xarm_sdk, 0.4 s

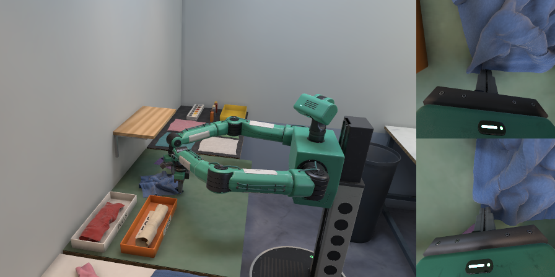R 765 -64 814, 0 1 -100, 85 53 1, 1. L 690 80 814, 1 -1 -100, 7 -100 1, 2. Base. Camera 322 1537 1754, 15 -91 -39, -98 -18 5
right.set_servo_cartesian([764.9, -64.4, 814.4, 179.6, -0.7, 121.8])
right.set_gripper_position(10)
left.set_servo_cartesian([690.4, 80.1, 813.7, 179.5, -0.3, 4.0])
left.set_gripper_position(14)
base.move(0.0, 0.0, 0.0)

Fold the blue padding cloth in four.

right.set_servo_cartesian([756.6, -64.3, 827.8, 179.6, -0.7, 121.8])
right.set_gripper_position(24)
left.set_servo_cartesian([685.4, 85.8, 825.8, 179.6, -0.2, -2.4])
left.set_gripper_position(26)
base.move(0.0, -0.1, 0.0)
